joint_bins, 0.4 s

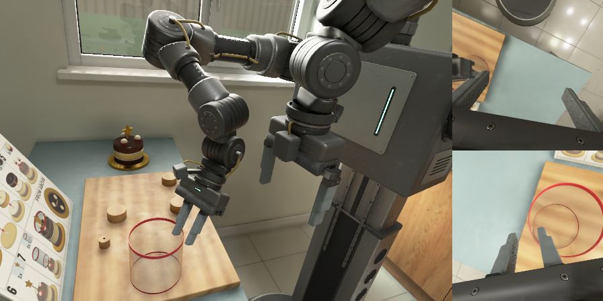R joints 97 9 -121 121 -60 -39 -2, 484 -66 174, 47 17 -87, 33 -94 0, 30. L joints 141 7 -128 130 -37 23 -154, 381 99 362, 0 0 -100, 0 100 0, 110. Torso joints 833. Base. Camera 695 352 615, -52 -74 -43, -84 52 12

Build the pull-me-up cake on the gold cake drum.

111 131 126 103 145 124 96 71 128 128 128 128 128 128 128 255 128 128 128 128
